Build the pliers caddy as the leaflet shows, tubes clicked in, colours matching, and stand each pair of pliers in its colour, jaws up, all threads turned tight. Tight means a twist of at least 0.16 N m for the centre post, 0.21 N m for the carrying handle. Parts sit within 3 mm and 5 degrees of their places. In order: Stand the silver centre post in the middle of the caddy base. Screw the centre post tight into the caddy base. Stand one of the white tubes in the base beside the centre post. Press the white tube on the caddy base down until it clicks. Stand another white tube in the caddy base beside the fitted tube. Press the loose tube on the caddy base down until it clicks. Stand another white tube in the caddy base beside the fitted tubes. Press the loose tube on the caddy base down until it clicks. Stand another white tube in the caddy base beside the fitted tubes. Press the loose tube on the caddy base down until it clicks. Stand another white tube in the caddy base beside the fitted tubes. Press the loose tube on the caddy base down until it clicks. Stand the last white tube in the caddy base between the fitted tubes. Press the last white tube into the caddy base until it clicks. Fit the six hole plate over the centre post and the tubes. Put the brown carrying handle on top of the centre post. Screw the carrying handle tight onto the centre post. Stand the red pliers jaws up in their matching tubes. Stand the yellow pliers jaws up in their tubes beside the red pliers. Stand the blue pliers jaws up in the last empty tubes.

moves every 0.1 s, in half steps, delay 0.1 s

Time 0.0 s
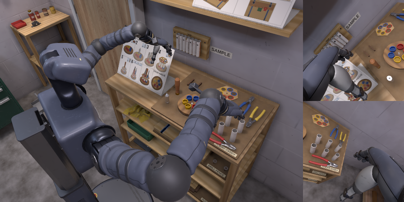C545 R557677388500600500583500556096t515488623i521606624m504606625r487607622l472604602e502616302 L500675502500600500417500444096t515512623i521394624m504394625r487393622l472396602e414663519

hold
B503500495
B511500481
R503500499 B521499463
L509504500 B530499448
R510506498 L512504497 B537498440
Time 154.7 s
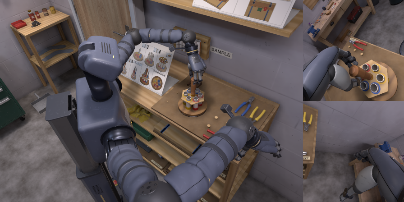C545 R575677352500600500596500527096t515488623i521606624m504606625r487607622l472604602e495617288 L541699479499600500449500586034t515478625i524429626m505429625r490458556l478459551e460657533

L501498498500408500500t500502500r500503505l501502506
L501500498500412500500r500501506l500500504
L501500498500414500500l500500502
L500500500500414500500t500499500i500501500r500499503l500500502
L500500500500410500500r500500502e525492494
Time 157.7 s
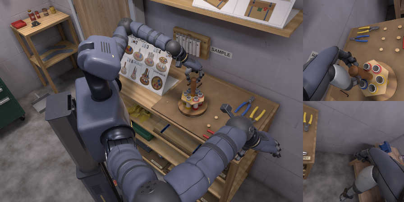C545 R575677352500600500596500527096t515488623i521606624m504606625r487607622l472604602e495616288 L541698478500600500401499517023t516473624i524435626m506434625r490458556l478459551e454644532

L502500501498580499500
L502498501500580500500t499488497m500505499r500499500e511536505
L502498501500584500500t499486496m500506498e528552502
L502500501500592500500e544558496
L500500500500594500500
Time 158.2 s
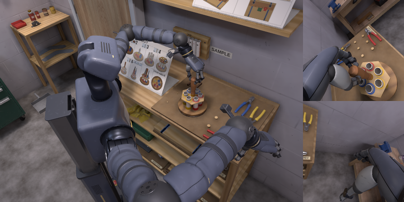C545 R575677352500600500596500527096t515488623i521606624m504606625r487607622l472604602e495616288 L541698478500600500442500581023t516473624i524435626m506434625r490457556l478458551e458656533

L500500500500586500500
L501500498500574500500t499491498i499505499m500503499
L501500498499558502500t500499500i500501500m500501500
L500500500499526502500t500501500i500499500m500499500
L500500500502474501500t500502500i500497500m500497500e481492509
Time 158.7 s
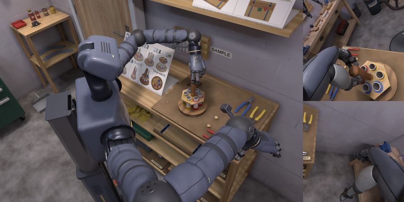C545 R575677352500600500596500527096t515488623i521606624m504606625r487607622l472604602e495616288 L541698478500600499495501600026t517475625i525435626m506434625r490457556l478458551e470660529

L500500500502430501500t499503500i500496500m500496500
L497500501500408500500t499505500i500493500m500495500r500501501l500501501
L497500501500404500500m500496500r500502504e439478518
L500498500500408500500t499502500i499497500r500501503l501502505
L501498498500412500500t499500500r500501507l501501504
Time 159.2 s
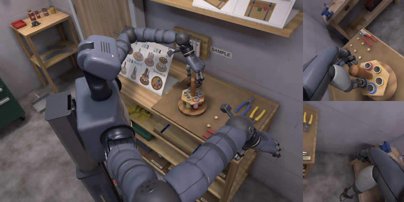C545 R575677352500600500596500527096t515488623i521606624m504606625r487607622l472604602e495617288 L541699479500600500426500568038t516480624i524427626m506428625r490459559l478460553e455655534

L501498498500414500500l501502504
L501500498500414500500r500501505l500500504
L500500500500412500500r500500502e520492494
L500500500500406500500r500500501l500500502
L501500498500400500500r500500501
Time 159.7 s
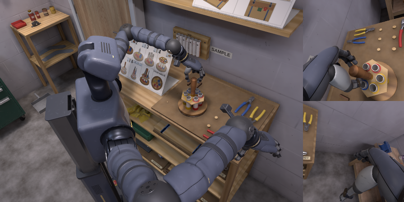C545 R575676352500600500596500527096t515488623i521606624m504606625r487607622l472604602e495616288 L540699479499600500400499492037t515480624i524427626m506427625r490460565l478461559e458651533

L503500499500394500500
L503500499500392500500e591468452
L500500500502392501500e593464442
L500500500501394503500t500494500i500507499m500505500e585456436
L500500500501396503500e572434426
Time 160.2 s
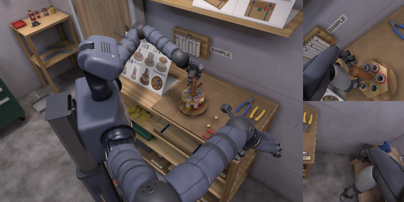C545 R575677352500600500596500527096t515488623i521606624m504606625r487607622l472604602e496616288 L541699478500600499451499413035t515478625i524429626m506428625r490460566l478461559e479643520

L500498500501408503500t500495500i500506500m500505500e553424425
L500498500502446501500t500495500i500504500m500505500e527450451
L498498499502482501500t500501500i500499500m500505500
Lt501496499i500502499m500502499
Lt501491498i499505499m500504498r500500497l500499498
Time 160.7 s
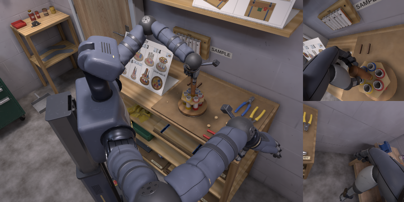C545 R575677352500600500596500527096t515488623i521606624m504606625r487607622l472604602e495616288 L541698479500600500492500400026t515475625i524434625m506434625r490460566l478461559e486632510

Lt501486497i499507499m500504498l501500497
L501500498500500500500t500489498i499505499m500503499r500500497l501499497
Lt500489497i499506498m500504498r500500497l501499498
L498500499m500505498r500500497l501499498
Lr500500497l500500498
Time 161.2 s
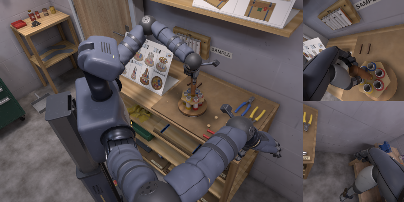C545 R575677352500600500596500527096t515488623i521606624m504606625r487607622l472604602e495616288 L541699478500600500492500400024t515473624i524434625m506434625r490460561l479460555e486632510

Lt501489497r500500497l500500498
Ll500500498
Lt501488497i499507498m500506498r500499497l500499498
L500500500500516500500l500499498
L500500500500542500500
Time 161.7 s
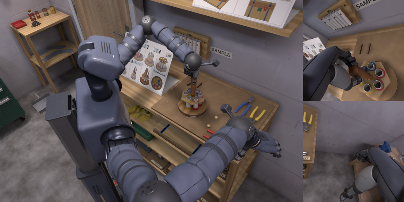C545 R575677352500600500596500527096t515488623i521606624m504606625r487607622l472604602e495616288 L541699478500600500484500401024t515473624i524434625m506434625r490459557l478459552e485633510

L497500501498570499500r500499499l500499499
L497500501498592499500t500487497e432508555
L500500500500604500500
L500500500500608500500t500486496i499508498m500506498r499499499
L498500499500606500500e412536556
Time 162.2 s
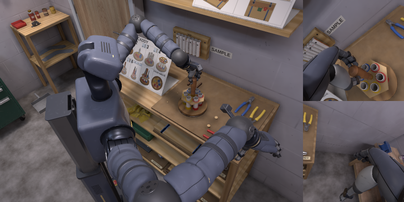C545 R575677352500600500596500527096t515488623i521606624m504606625r487607622l472604602e495616288 L541699478499600500413499451024t515473624i524434625m506434625r490458556l478458551e468637525

L500500500500604500500r500499499
L500500500498598499500
L500500500498590499500e451532524
L500500500500584500500
L500500500500582500500
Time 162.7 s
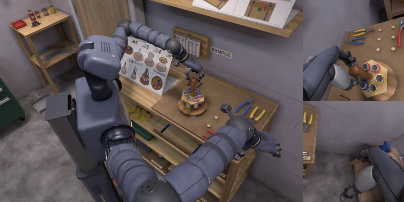C545 R575677352500600500596500527096t515488623i521606624m504606625r487607622l472604602e495616288 L541699478499600500404499526024t515473624i524434625m506434625r490457556l478458551e453646533

L500500500500580500500
L501500498501582498500e521546503
L501500498500588500500e540564499
L500500500498594499500
L500500500498590499500
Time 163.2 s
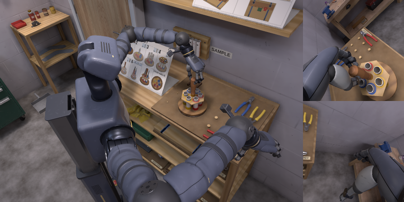C545 R575676352500600500596500527096t515488623i521606624m504606625r487607622l472604602e495616288 L541699479500600500451500587024t515473624i524435625m506434625r490457556l478458551e460657533

L499500497500578500500t501489498i499505499m500505499
L498500499500562500500t500496500i500502500m500502500
L498500499500540500500t500501500i500499500m500499500
L497500501502490501500t500502500i500498500m500497500e492490503
L497500501502440501500t500503500i500496500m500496500
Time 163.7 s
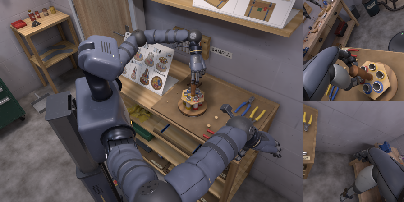C545 R575677352500600500596500527096t515488623i521606624m504606625r487607622l472604602e495616288 L541699478499600499489500599027t515476625i524433625m506433625r490457556l478458551e468659530

L497498501503412499500t500503500i500495500m500495500
L497498501501404498500t500503500i500495500r500500503l500502504
L500500500500406500500r500501503l500501503e447482515
L501500498498410499500m500499500r500502507l501502505
L501500498498414499500r500501503l500500503
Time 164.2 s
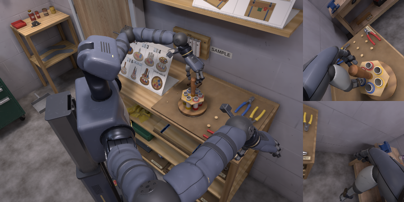C545 R575677352500600500596500527096t515488623i521606624m504606625r487607622l472604602e495616288 L540699479500600500419500558036t515479625i524427625m506428625r490459560l478460554e454655534

L500500500500414500500r500500502l500500503
L500500500500414500500r500500502l500500502
L501498498500408500500
L500500500500400500500
L503498499500396500500r500500502l501500501
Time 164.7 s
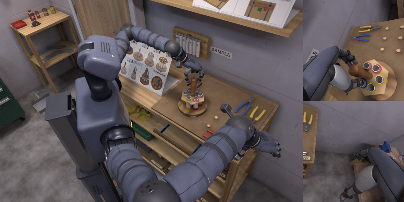C545 R575677352500600500596500527096t515488623i521606624m504606625r487607622l472604602e495616288 L540699479500600500402500478036t515479625i524427625m506428625r490459563l478460558e460650532

L503500499500394500500
L502500501501392503500r500500502e594466445
L500500500501392503500t500496500i500503500m500502500l500501501e589460438
L501500498501396503500t500494500i500505500m500505500r500501501e575440429
L499500497501402503500t500494500i500505500e561422422
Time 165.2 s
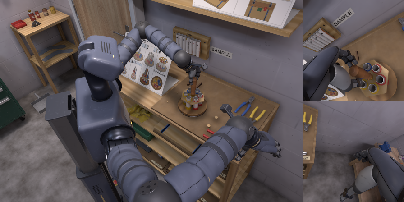C545 R575677352500600500596500527096t515488623i521606624m504606625r487607622l472604602e495616288 L541699478500600499464499407031t515476625i524430625m506430625r490459566l479461559e481640518

L500496500502432501500t500495500i500505500m500505500e536438442
L499496502502472501500t500499500i500505500m500505500
Lt501497499i499501499m500501499
Lt501491498i499503499m500503498r500499498l500500499
Lt502485496i499504499m500504498r500500497l501500497
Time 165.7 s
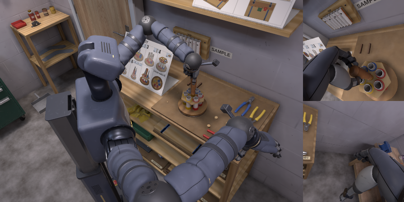C545 R575677352500600500596500527096t515488623i521606624m504606625r487607622l472604602e495616288 L541699479500600500493500400026t515474625i524433625m506434625r490460566l479461559e486633510

L498500499500500500500t501483496i499506499m500505499
L500500500500510500500r500500497l501499497
L499500502500534500500t501485496i499508498m500506498r500500497l501500497
L499500502498562499500l500500498
L499500502498588499500r499500497l500500498e440506549
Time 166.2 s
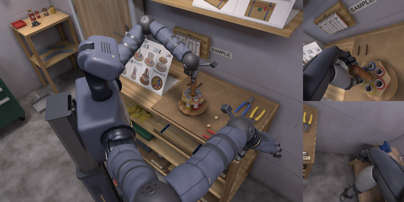C545 R575677351500600500596500527096t515488623i521606624m504606625r487607622l472604602e495616288 L540699478500600500469500405023t515472624i524433625m506434625r491460561l479461555e481633514

L499500502500602500500
L500500500500606500500r500499497l500499498e417528560
L500500500500606500500
L500500500498604499500e415538549
L500500500498600499500r499499499l500499499
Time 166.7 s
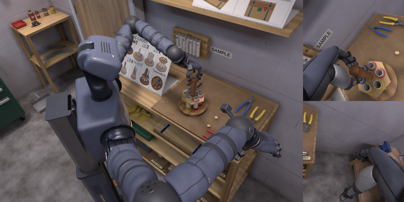C545 R575677352500600500596500527096t515488623i521606624m504606625r487607622l472604602e496616288 L540699479499600500404499471023t515472624i524433625m506434625r491459557l479460552e460640529

L500500500500594500500
L501500498500586500500
L499500497498582499500r500499499l500499499
L498500499498582499500
L500500500501582498500e516540503
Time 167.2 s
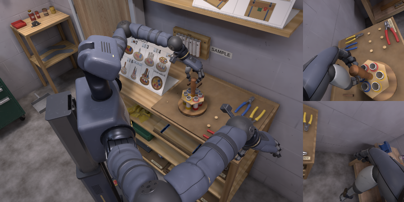C545 R575677352500600500596500527096t515488623i521606624m504606625r487607622l472604602e496616288 L541699479500600500417500556023t515472624i524433625m506434625r490458556l478458551e453649534

L499500497501586498500e536556499
L498500499500594500500
L498500499500592500500
L499500497500582500500t501487496i499507498m500505498r500499500
L497500496500566500500t500494498i500503499m500502499
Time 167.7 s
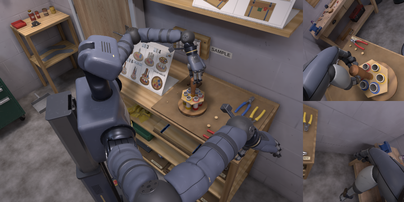C545 R575677352500600500596500527096t515488623i521606624m504606625r487607622l472604602e495616288 L541699479500600500475500597024t514472624i524433625m506434625r490458556l478458551e465658531

L496500498500550500500t500501500i500499500m500499500r500501500
L498500499502506501500t500501500i500497500m500498500r500501500
L498500499502454501500t501502500i500496500m500497500
L497500501502418501500t501503500i500495500m500496500e435484525
L497500501501404498500t501505500m500496500r500501502l500501501
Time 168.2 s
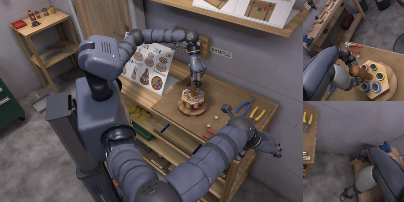C545 R575677352500600500596500527096t515488623i521606624m504606625r487607622l472604602e496616288 L541699479499600500464499593031t514476624i524429625m506430625r490458556l478458551e463658532

L497498501501404498500r500501506l501502505
L500498500498410499500t500502500m500498500r500501506l500501504
L501500498498412499500l501502504
L501500498500414500500r500500502l501502503
L501498498500414500500r500500502l501501503
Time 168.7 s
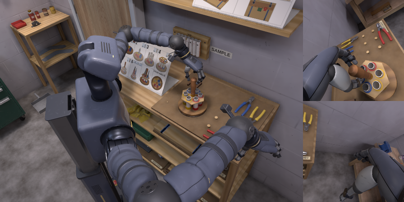C545 R575677352500600500596500527096t515488623i521606624m504606625r487607622l472604602e495616288 L540699479499600500406499535037t515480624i524427625m506427625r490460563l479461557e453654535

L501498498500410500500r500500502
L500500500500402500500r500500502
L502500501500398500500r500500502l500500501
L503500499500394500500l500500501
L503500499502392501500e594470449
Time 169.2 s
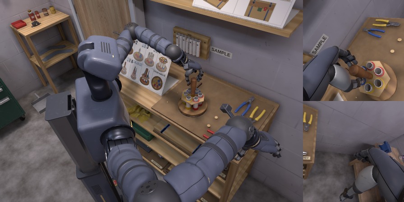C545 R575677352500600500596500527096t515488623i521606624m504606625r487607622l472604602e495616288 L540699479500600499415500448037t515480624i524427625m506427625r490460566l479461559e467648529

L500500500501392503500e592466441
L501500498501394503500t500495500i500505500m500504500e580448434
L499502497501398503500e565424422
L500498500502422501500t500495500i500505500m500504500e542430434
L499496502502462501500t500495500i500505500m500504500
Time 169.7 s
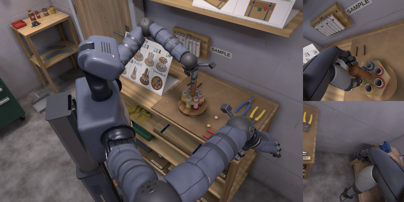C545 R575677351500600500596500527096t515488623i521606624m504606625r487607622l472604602e495616288 L541699478500600500488500401028t515475624i524432625m506431625r490460566l479461559e485634511

Li500505500m500504500
Lt500500499i499500500m500504500
L499500502500500500500t500496499i499502499m501500500
Lt501489497i499504498m500501499r500500498l500499499
Lt501484496i499507498m500503498r500500497l501500497
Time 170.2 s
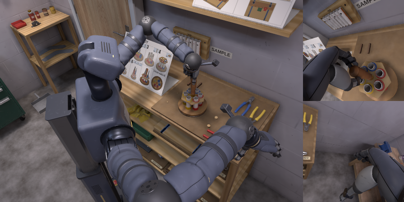C545 R575677351500600500596500527096t515488623i521606624m504606625r487607622l472604602e495616288 L541699479500600500493500400025t515474624i524434625m506434625r490460565l479461559e486633510

L500500500500514500500t501488497i499505499m500503499l501500497
L499500502500540500500i499506499r500500497l501500497
L499500502498568499500r500500497e454498536
L499500502498592499500t500490498r500500497l500500498
L499500502500604500500r500500497l500500498
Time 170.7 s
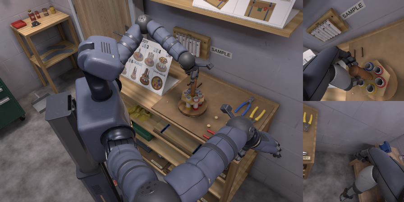C545 R575677351500600500596500527096t515488623i521606624m504606625r487607622l472604602e495616288 L541699479500600500449500414024t515473624i524433625m506434625r490460561l479461555e477634518

L500500500500606500500e414528561
L500500500500606500500t500487497i499507498m500504498r500499497l500499498
L498500499500604500500t500486496i499508498m500505498
L498500499498598499500t500485496e431534534
L500500500498592499500t501486496r499499499l500499499
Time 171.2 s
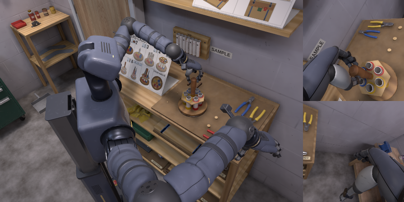C545 R575677352500600500596500527096t515488623i521606624m504606625r487607622l472604602e495616288 L540699479500600500400500493024t515472624i524433625m506434625r491459557l479460552e456642531

L500500500498586499500
L500500500500582500500l500499499
L500498500500580500500t501490498i499506499m500504499r500499499l500499499
L500500500500582500500t500491498m500503499e521544503
L498500499500588500500r500499499e538562500
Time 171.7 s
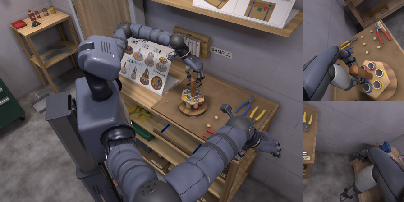C545 R575677352500600500596500527096t515488623i521606624m504606625r487607622l472604602e495616288 L541699479500600500424500565024t515473624i524433626m506433625r490458556l478458551e454651534

L498500499500594500500
L498500499500590500500
L499500497500580500500t501492498i500505499
L499500497500562500500t500497500i500502500m500501500
L498500499500542500500t500501500i500499500m500499500
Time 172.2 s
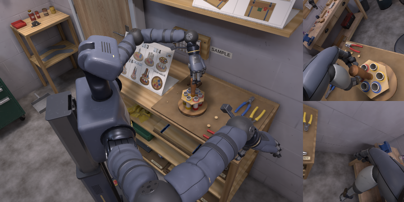C545 R575677352500600500596500527096t515488623i521606624m504606625r487607622l472604602e495616288 L541699479500600500488500599025t514473624i524434626m506433625r490457556l478458551e468659530

L498500499500496500500t500501500i500497500m500497500
L497500501502446501500t500502500i500496500m500496500e456494519
L497500501502414501500t500503500i500495500m500495500
L497500501501402498500t501504500i500495500m500497501r500501502l500501501e433480521
L500498500499404497500i500497500r500502506l501502505
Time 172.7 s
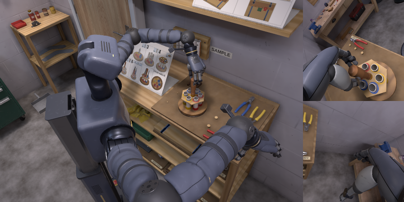C545 R575677352500600500596500527096t515488623i521606624m504606625r487607622l472604602e496616288 L540699479499600501444499583035t514477625i524428626m506428625r490458556l478458551e459657533

L501498498498410499500r500501505l500502504
L501498498500414500500r500501503l501501506
L501500498500414500500i500501500r500500502
L500500500500414500500r500500502l501501504
L500500500500408500500r500500502l500500502e534488489
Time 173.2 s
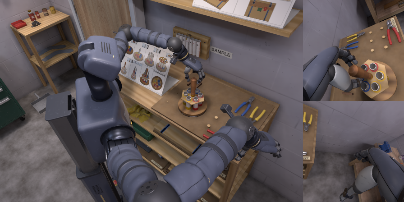C545 R575677352500600500596500527096t515488623i521606624m504606625r487607622l472604602e495616288 L540699479499600500401499516037t515479625i524427626m506427626r490459562l479461558e454652534

L502498501500402500500r500500502l500500501
L503498499500396500500r500500502
L503500499500394500500r500500502e586468458
L501500498502392501500
L500500500502392501500t500498500i500503500m500503500e591464439
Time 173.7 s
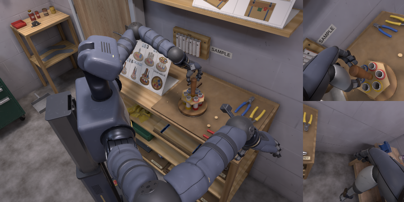C545 R575677352500600500596500527096t515488623i521606624m504606625r487607622l472604602e495616288 L540699479500600499430500429037t515479625i524427626m506427626r490459565l479461559e473646525

L501500498501396503500t500494500i500507500m500506500e577442430
L500500500501400503500i500507500e561420422
L498498499502428501500t500495500i499507500m500506500e537436440
L498498499502468501500t500500499i499502500m500506500
Lt500498499i499504499m500502499
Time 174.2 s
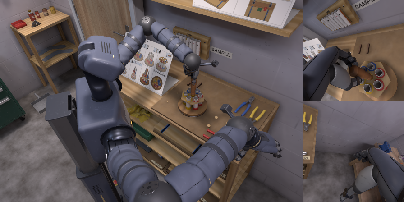C545 R575677351500600500596500527096t515488623i521606624m504606625r487607622l472604602e495616288 L541699478500600501493501400026t515475625i524433627m506433627r490459566l479461559e486633510

Lt501492498i499507498m500504497r500500499l500500499
L498500499t501486497i499508498m500505497r500500497l501500497
L499498497500518500500t501483496i499509497m500506497
L498498499500540500500t501483496m500506498r500500497
L499500502498566499500t501483496i499510497m499507498r500500497l501500498
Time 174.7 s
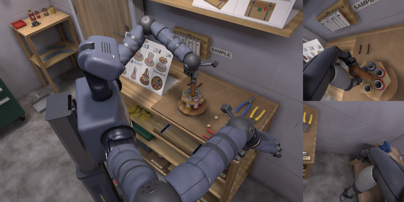C545 R575677351500600500596500527096t515488623i521606624m504606625r487607622l472604602e495616288 L541699479500600500479500402024t515473624i524435626m506435625r490459562l479461557e483633512

L499500502498588499500t501484496l500500498e437506550
L498498499500598500500r500500497l500500498
L498500499500602500500t501482495i498511497m500508497l500500498
L500500500500602500500t501480494i497512496m500509496r500499497l500499498e417534554
L498500499498602499500t502478493i497514496m500510496l500499498
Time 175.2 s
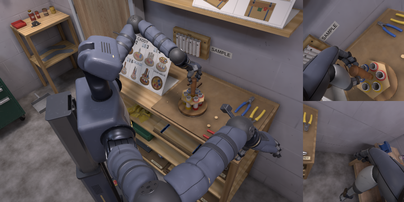C545 R575677352500600500596500527096t515488623i521606624m504606625r487607622l472604602e495616288 L541699479499600500411499454023t515473624i524435626m506435625r490459558l479460553e465638527

L498498499498596499500
L498498499498590499500r499499499l500499499e446530526
L498498499498582499500t501479493l500499499
L498498499498572499500
L498498499498564499500t500479493r500499499
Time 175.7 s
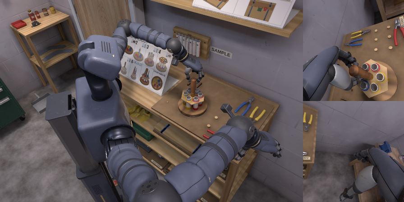C545 R575677352500600500596500527096t515488623i521606624m504606625r487607622l472604602e496616288 L541699479500600500405500532023t516472624i524434626m505435625r490458557l478459551e452646533

L498498499500562500500
L498498499500562500500
L498498499499562502500
L498498499500556500500e525506494
L496498498500544500500t496479493i498515495
